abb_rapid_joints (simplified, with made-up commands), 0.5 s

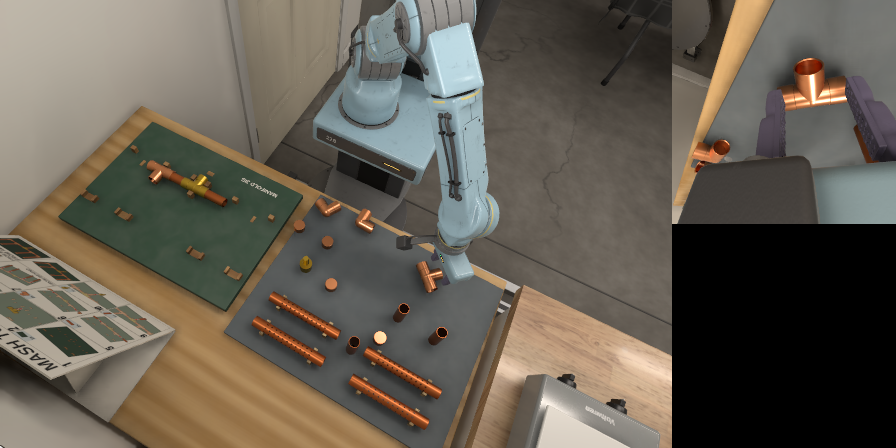R joints -30 37 17 109 -29 42 -86, 419 326 58, 0 0 -100, 72 69 0, 46. Torso joints 536. Base. Camera 873 254 883, -45 -17 -88, -46 89 7
MoveAbsJ [-29.7,37.1,17.4,109.2,-29.3,42.2,-86.2], v10, fine, tool0;
g_MoveTo 45.9;
Set_torso [536.4];
Set_base [0.0,0.0,0.0];

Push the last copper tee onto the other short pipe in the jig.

MoveAbsJ [-30.9,41.1,16.0,108.1,-29.8,39.1,-83.5], v80, fine, tool0;
